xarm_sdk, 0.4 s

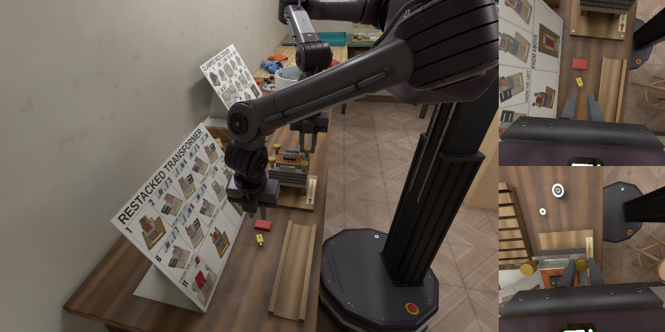R 351 8 154, 0 0 -100, -97 25 0, 24. L 519 278 141, -7 -25 -97, -96 27 0, 20. Base. Camera 514 775 629, 3 -82 -57, -100 0 -6
right.set_servo_cartesian([351.1, 8.0, 154.3, 179.9, -0.1, -104.7])
right.set_gripper_position(183)
left.set_servo_cartesian([519.2, 278.0, 140.9, 179.9, -15.2, -105.6])
left.set_gripper_position(153)
base.move(0.0, 0.0, 0.0)

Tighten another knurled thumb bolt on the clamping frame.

right.set_servo_cartesian([350.2, 8.5, 153.8, 180.0, -0.2, -152.9])
right.set_gripper_position(130)
left.set_servo_cartesian([519.9, 277.8, 142.1, 179.9, -15.1, -105.6])
base.move(0.1, 0.1, 0.0)
